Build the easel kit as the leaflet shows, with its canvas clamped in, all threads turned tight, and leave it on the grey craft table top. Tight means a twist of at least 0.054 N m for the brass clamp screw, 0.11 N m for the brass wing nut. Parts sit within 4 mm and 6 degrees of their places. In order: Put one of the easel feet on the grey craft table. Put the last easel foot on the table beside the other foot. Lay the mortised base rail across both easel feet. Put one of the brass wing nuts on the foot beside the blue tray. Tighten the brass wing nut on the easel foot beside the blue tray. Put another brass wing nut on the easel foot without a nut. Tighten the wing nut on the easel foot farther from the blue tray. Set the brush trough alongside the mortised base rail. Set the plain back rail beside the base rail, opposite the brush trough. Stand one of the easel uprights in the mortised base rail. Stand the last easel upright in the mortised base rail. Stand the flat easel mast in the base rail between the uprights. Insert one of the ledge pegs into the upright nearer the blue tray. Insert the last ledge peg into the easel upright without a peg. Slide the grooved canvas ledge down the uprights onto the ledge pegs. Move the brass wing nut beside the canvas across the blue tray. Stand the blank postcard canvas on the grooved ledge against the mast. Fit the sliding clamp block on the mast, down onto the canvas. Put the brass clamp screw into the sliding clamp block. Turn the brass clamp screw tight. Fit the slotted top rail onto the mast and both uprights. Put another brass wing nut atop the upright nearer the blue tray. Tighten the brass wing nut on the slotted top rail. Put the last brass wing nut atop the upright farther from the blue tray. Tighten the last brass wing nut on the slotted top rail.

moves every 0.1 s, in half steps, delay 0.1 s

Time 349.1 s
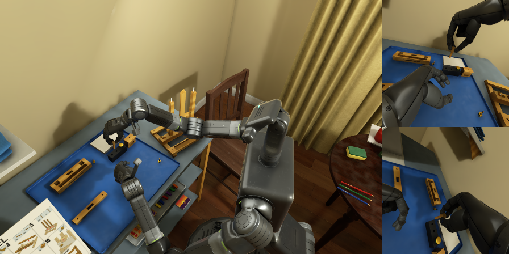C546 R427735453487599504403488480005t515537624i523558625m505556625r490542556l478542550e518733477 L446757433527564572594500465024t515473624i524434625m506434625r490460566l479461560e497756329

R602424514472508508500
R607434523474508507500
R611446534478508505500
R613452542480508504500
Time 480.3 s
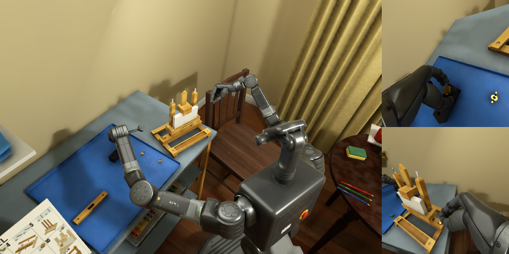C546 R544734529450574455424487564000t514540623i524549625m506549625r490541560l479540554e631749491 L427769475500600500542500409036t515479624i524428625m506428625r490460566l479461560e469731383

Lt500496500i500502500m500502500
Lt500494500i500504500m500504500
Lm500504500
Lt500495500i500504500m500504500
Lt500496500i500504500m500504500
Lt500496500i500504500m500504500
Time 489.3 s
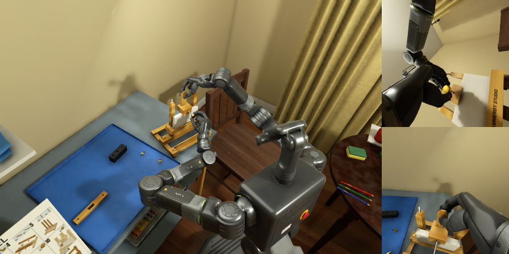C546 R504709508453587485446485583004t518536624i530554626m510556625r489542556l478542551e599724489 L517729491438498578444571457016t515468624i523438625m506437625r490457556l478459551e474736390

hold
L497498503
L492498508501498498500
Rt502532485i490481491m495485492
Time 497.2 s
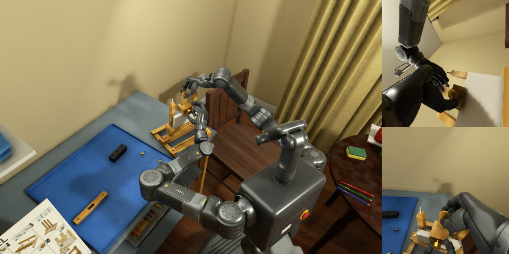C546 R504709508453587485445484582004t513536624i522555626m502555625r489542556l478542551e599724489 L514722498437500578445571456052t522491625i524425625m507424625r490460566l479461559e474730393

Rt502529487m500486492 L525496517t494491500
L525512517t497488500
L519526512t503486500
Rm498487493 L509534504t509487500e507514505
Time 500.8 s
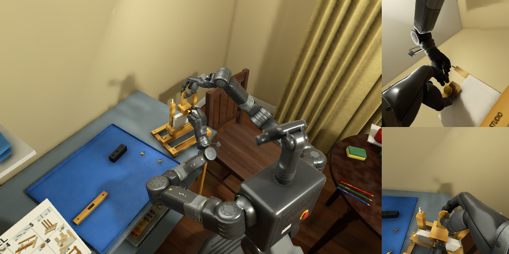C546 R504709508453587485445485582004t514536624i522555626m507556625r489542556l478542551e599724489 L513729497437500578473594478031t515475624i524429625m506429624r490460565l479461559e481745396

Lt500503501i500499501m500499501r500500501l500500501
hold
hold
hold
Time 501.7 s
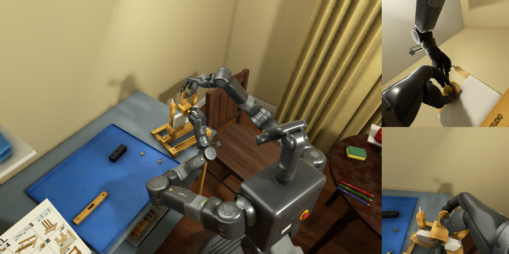C546 R504709508453587485445485582004t514536624i522555626m507556625r489542556l478542551e599724489 L513729497438500578473594479023t515472625i524435626m506434626r490460566l479461560e481746396

Lt500500499i500507500m500506500
Lt500495499i499503499m500502499l500500499
Lt501488497i499505498m500504497r500500498l500500498
L501500498t501481495i499506497m500506496r500500497l501500497
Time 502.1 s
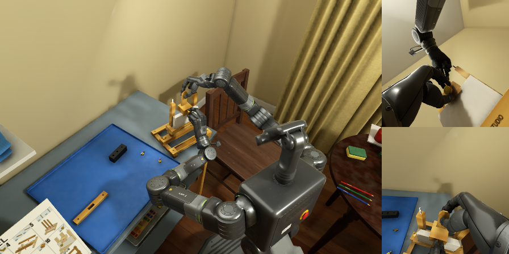C546 R504709508453587485445485582004t514536624i522555626m507556625r489542556l478542551e599724489 L513728497438500578473594479019t515472625i524439626m506438626r490460566l479461560e481746396

Li499508497r500500497
Lt501483495i498509497m499509497r500500497l501499497
Lr500500497
Lr500500497l500500498
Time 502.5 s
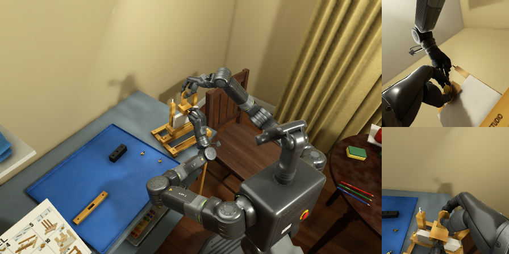C546 R504709508453587485445485582004t514536624i522555626m507556625r489542556l478542551e599724489 L513729497438500578473594479017t515469625i524438626m506437625r490460563l479460556e481746396

Lr500500497l500500498
Rt505529487m498485492
L501498498496500505500r500499497l500499498
L503498499474500532500
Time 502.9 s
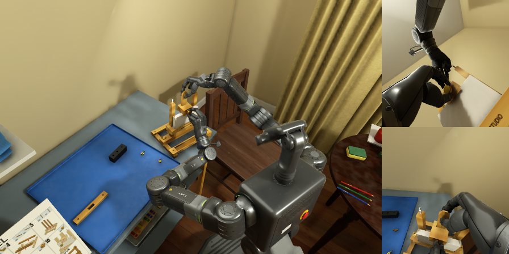C546 R504709508453587485445485582004t514536624i522555626m509556625r489542556l478542551e599724489 L513729497438500578473594479017t515470625i524438626m506438626r490460559l479460553e481746396

L503498499450500562500e455426473
L501498498437500578500r499499499l500499498
L501498498434500581500e459380474
L503500499433500583500t497483494i499510497m501506497r500499499
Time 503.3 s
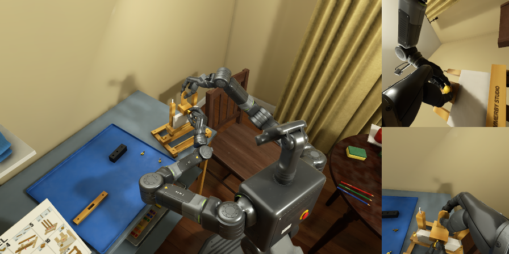C546 R504709508453587485445485582004t515536624i522555626m509555625r489542556l478542551e599724489 L513728497437500578440564452015t520469625i524438626m505440625r490459557l478459551e474734392

L502500501433500583500t494484495r500498499e490350492
L503500499431500582500t491485495
L501496498434500581500t491485495i499506498m500508497e540320512
L503496499431500582500t491486495i500502499m500510496
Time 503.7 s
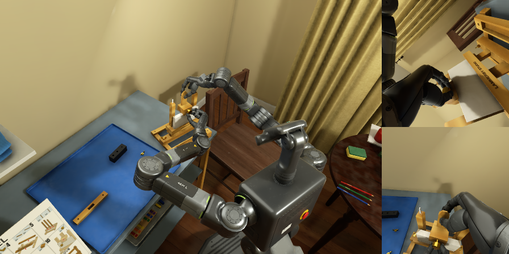C546 R504709508453587485445485582004t515536624i522555626m509555625r489542556l478542551e599724489 L513729497437500578422495437010t520466624i523445624m506438625r490457556l478458551e472706390

L503492499438500576500i500499500
Rt505529487i496478489m496484491 L503488497459500552500t491490496i499501500
Lt497489496i499502500m499508497
Rm498485492
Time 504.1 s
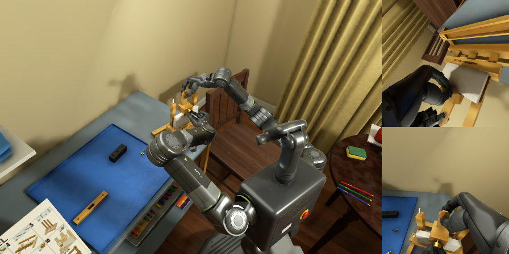C546 R505709508453587485445485582004t514536624i524554626m503556625r489542556l478542551e599724489 L513730496438500578436443449005t521462623i522446623m507438625r490457556l478458551e486675394

Ri495479490m504488494
hold
hold
Rt504528488i495478489m502485492 L504492500500500500500t495491497i500502499m500510497
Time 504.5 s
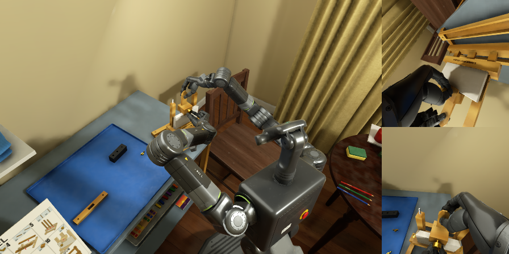C546 R504709508453587485445485582004t515537624i523555626m504556625r489542556l478542551e599724489 L512729496437500578436443449004t522461623i522447624m506438625r490457556l478458551e487674394

hold
Lt495493498i500501500m499508497r500500501l500500501
Rt502528488i494479489m495484491 Lt493501500i501494501m499502498r500501502
Lt493511501i501487502m500495499r500501505l501502505
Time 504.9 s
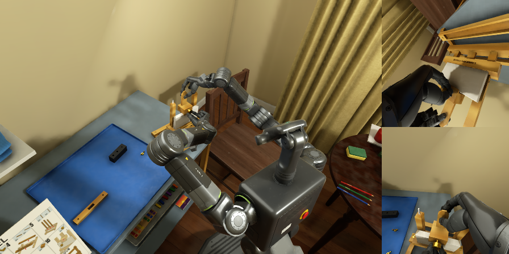C546 R504709508453587485445485582004t516536624i526554626m510556625r489542556l478542551e599724489 L513729496438501578436442449003t523461623i523447624m507438626r490457556l478458551e487674394

Lt493514502i501485502m500493500r500502505l501503507
Lt492515501m500494500r500501504
Lt494509500i500496500m500496500l500500504
Lt498502500m500499500r500500502l500500502
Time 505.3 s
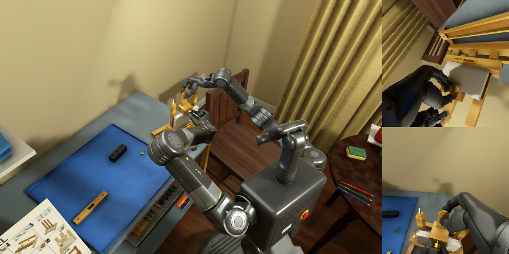C546 R505709508453587485445485582004t515536624i522554626m509555625r489542556l478542551e599724489 L513728496438500578436443449029t515475624i524432626m506431625r490459562l479461558e488673394

Lt500499500r500500502
Rt505529487 Lm500501500r500500502
Lt501499500r500500502
L503500499513500484500
L503500499537500453500r500501501e432602487
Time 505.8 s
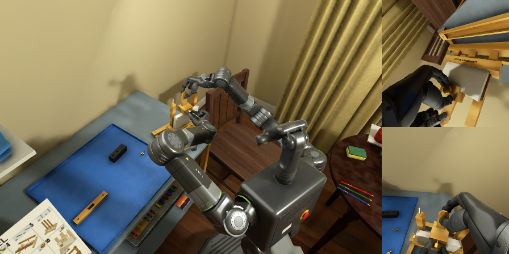C546 R504709508453587485445485582004t515536624i522554626m509555625r489542556l478542551e599724489 L513728497438500578436443449030t514476624i524432625m506431625r490459565l478461559e488674394

L498500499558500429500r500501501
L496498498567500417500e423682477
L497498497569498418500
L502498496569500418500e482668492
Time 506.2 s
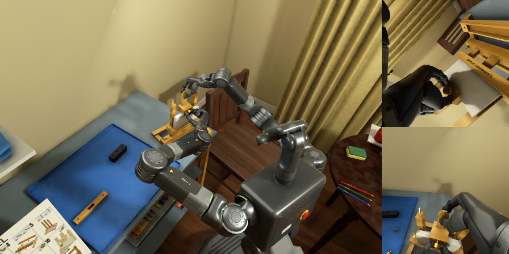C546 R504709508453587485445485582004t515536624i522554626m509555625r489542556l478542551e599724489 L513729497437501578422492438030t515476624i524432625m506431625r490460566l478461559e473700391

L501498498569500418500
L501496498568500420500e524636514
Rt504529488m496483490 L503500499569500418500
L504498500569500418500e555610534
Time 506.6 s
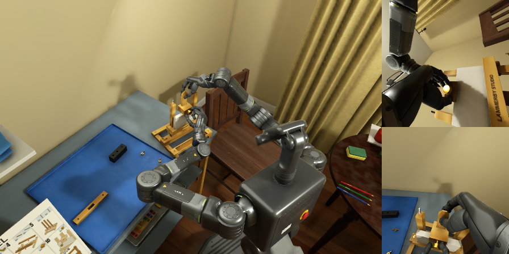C546 R504709508453587485445485582004t515536624i522554626m509555625r489542556l478542551e599724489 L513728497437501578435554447030t515476624i524431625m506431625r490460566l478461559e473731391

Rm497484491 L503500499556500434500
Rm501487493 L503498497529500467500
hold
Ri497480490m497484491 L501496498503498499500
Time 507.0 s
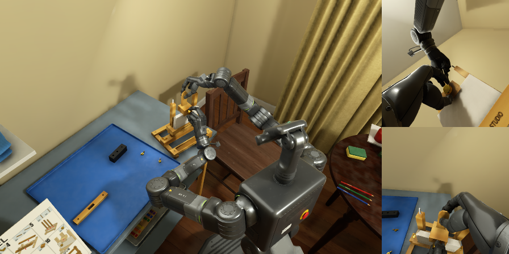C546 R504709508453587485445485582004t515536624i522554625m508555625r489542556l478542551e599724489 L513729497438500578473594478030t515476624i524431625m506431625r490460566l478461559e481747395

hold
Rm499486492
Ri496481491m502488494
hold
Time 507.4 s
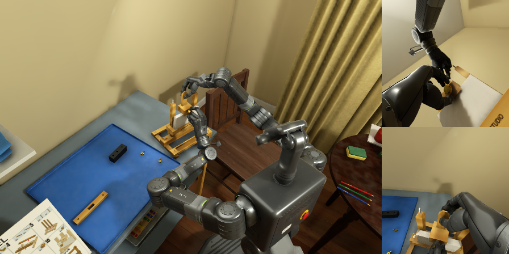C546 R504709508453587485445485582004t515536624i523554625m503555625r489542556l478542551e599724489 L513728497437500578474594479030t515476624i524431625m506431625r490460566l478461559e482747396

Rm501487493 Lt500495500i500505500m500505500
Rt502528487m498485491
Li500505500m500505500
Lt500496500i500505500m500505500
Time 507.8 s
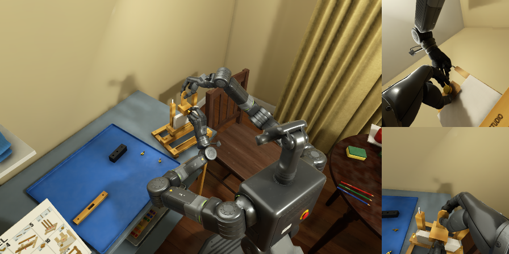C546 R504709508453587485445485582004t516536624i524555626m506556625r489542556l478542551e599724489 L513728497437500578474594479022t515472624i524435625m506435625r490460566l478461559e482747396

Rm504490495 Lt500501500i500501500m500505500
Lt501497499i500502499m500501499
Rt503528488m503488494 Lt501490497i499504498m500503498r500499498l500499498
Rt502528488m500486492 Lt501488497i499505499m500504498r500500497l501500497
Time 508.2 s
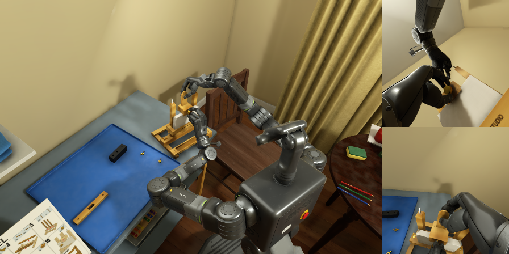C546 R504709508453587485445485582004t516536624i524555626m505556625r489542556l478542551e599724489 L513728497437500578474594479020t515472624i524437626m506437626r490460566l478461559e482747396

Li499505499r500500497l501499497
Li499506499m500506498r500500497l501499497
Rt502528488m503488493 Li499506498r500500497
Lt501490497r500500497l500500498
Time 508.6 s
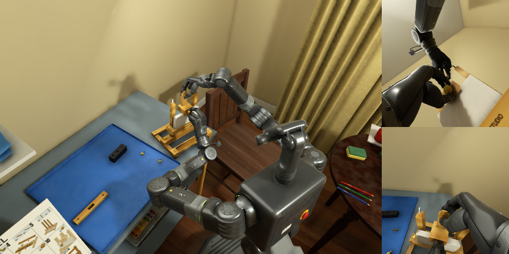C546 R504709508453587485445485582004t515536624i524555626m502556625r489542556l478542551e599724489 L513728497437500578474594479018t515470624i524437626m507437625r490460562l479460556e482747396

Lt501489497i499506498r500500497l500500498
Rt501528488i495480490m499485492 L501500498496500505500l500500498
L501498498474500532500t501488497r500499497l500499498e472462484
L500498500450500562500i499507498m499506497l500499498
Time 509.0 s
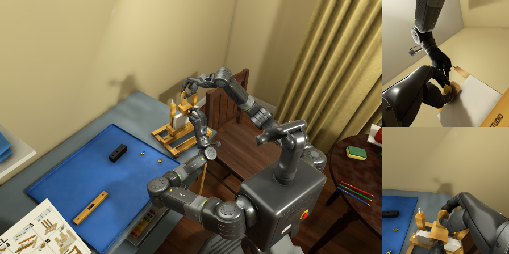C546 R504709508453587485445485582004t516536624i524555626m508555625r489542556l478542551e599724489 L513728497437500578473594478017t515470624i524438625m507437625r490460559l479460553e482747396

Rm495484491 L500498500437500578500t500487496m499507497e448396470
L501500498434502581500t497486496i499509498r499499499l500499499
L501500498431502582500i499509497e470364483
L501500498433500583500t493487496r499499499
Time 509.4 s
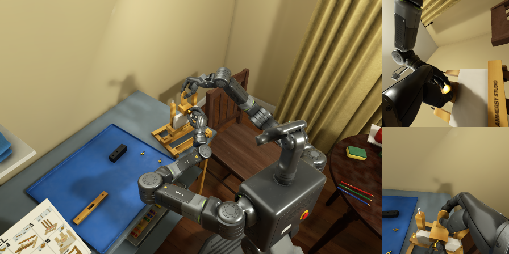C546 R504709508453587485445485582004t516536624i524554626m510555625r489542556l478542551e599724489 L513728497437499578436556448015t520468624i524437626m505439624r490459557l478459551e473729391

L500500500433500583500t491488496r500498499e513334505
L502496501434500581500i499504499m501507497
L503494499432500580500i499500500m501509496
L503492499435500577500t492491497i499501500m500509497e592326523
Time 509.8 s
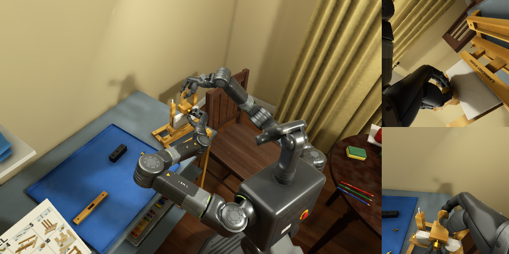C546 R504709508453587485445485582004t516536624i524554626m510555625r489542556l478542551e599724489 L513729497438499578423487438010t519466623i523444623m506437625r490457556l478458551e474698391

L503490499460500550500m500507497e576382516
L503488499t497490497i500503500m499507498e540448508
Le510488502
Rt502528488i495481491 Lm500508498
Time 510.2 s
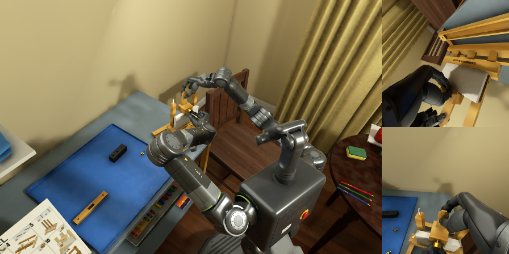C546 R505709508453587485445485582004t516536624i524554626m509555625r489542556l478542551e599724489 L513730497438500578436443449005t520462623i522446623m506438625r490457556l478458551e487675394

Lt496491497i500502499m500509497
Lm500510497
Rt501515495i498490496m497491496 Lt495494498i500499500m499508497r500501501l500500501
R499504497t499500500i500499500m500499500 Lt494504500i501491502m499500499r500502503
R499502497t500499500i500501500m500501500 Lt493516502i501486502m500491500r500501505l501501504
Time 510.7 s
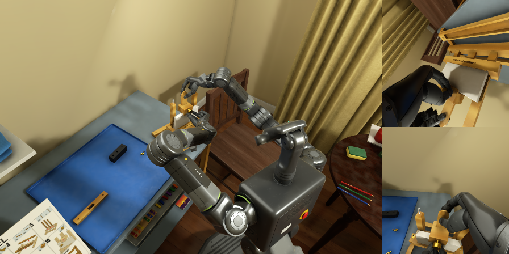C546 R504709508453587485445485582004t516536624i525554626m509555625r489542556l478542551e599724489 L513729496438500578436443449004t522461623i523447623m507438625r490457556l478458551e487674394

R500498496t500499500i499501500m501501500 Lt493519502i501481502m500488500r500501506l501502505
R502492496t500499499i499502499m500502499 Lt493518501m500488500r500501504
R501488498t500498499i500502499m500502499 L504502495t498509500m500495500r500500502
R501474498t500494500i500509500m499507500r500500503l500499503 L508502490t500502500r500500502l500500502
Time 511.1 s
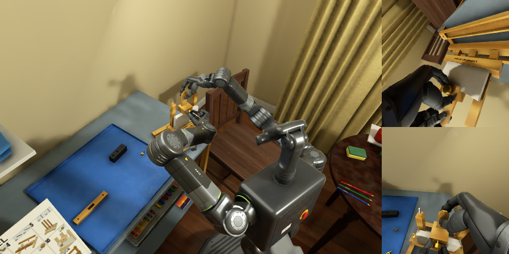C546 R504709508454587485445485582009t515533624i524557626m510557625r489542556l478542551e599724489 L513728497438500578436443449037t515479625i524428626m506426625r490459562l479460556e487674394

R501456498t500495500i500507500m498506500r500499504 L515500480r500500502
R503444497t500498500r501497504l501498506 L525498467r500500502l500500502
R502448496t500501500m498501500r500499505l501500504e493456497 L537498453
R502464496r500499505l500500503 L540500450r500501501
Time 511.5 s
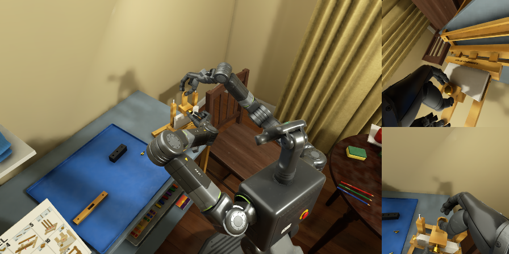C546 R504703508454587485445485582021t515528624i524564625m508564625r490542559l478541553e597718488 L515728494438500578436443449041t515481625i524426626m506425625r490459564l478460558e487674393

R503482499r500500504l500500502 L535498458r500501501l500501501
L522498474
R500498500r500500502 L509498489
Rr500500501l501500501 Ll501500500
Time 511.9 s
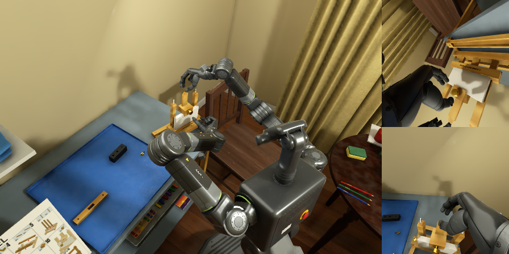C546 R504697508454587485445485582020t515529624i524564625m507564625r490540565l478540558e597714488 L522728485438500578436443449041t515481625i524426626m506425625r490460566l478461559e488672392

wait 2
Rl500499501
L503498499
hold
L507500499e496510505
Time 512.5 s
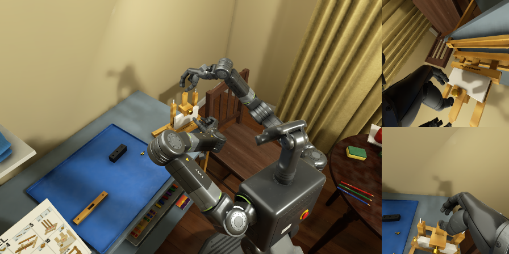C546 R504697508454587485445485582020t515529624i524564625m507564625r490540566l479539560e597714488 L522728485438500578436443449041t515481625i524426626m506425625r490460566l479461559e488672392

L515500500500502500500e485528509
L523502503500504500500e474552515
L523500503500506500500e464570513
L516498502e459586511
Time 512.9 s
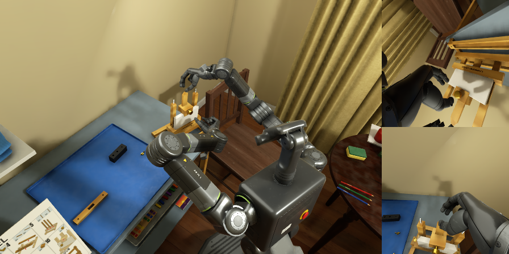C546 R504697508454587485445485582020t515529624i524564625m507564625r490540566l478539560e597714488 L525729486439500579435443450041t515481625i524426626m506425625r490460566l479461559e485677394

Re500498500 L504494500502502501500e458596506
L494494498502498501500e461598501
L484498496502496501500e467590495
L478498495500496500500e477578493
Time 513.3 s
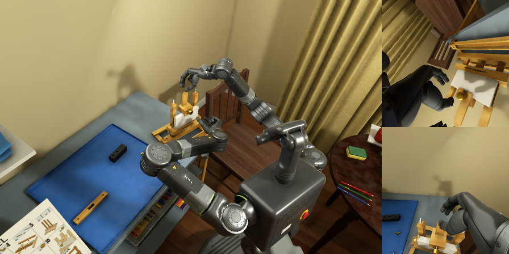C546 R504698508454587485445485582020t515529624i524564625m507564625r490540566l478539560e597714488 L526729486440500580434443450041t515481625i524426626m506425625r490460566l479461559e478695395

L481498494499496502500e485560494
L487500495e490538494
Le495516496
hold
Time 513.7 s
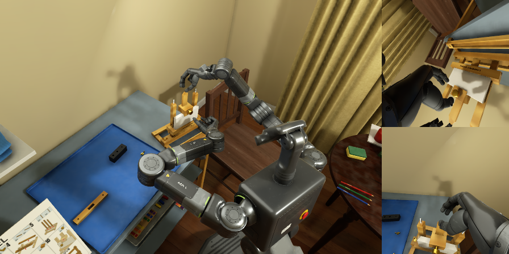C546 R504697508454587485445485582020t515529624i524564625m507564625r490540566l478539560e597714488 L522729485438500578436443449041t515481625i524426626m506425625r490460566l479461559e474707394

hold
hold
R503470499
R503444499
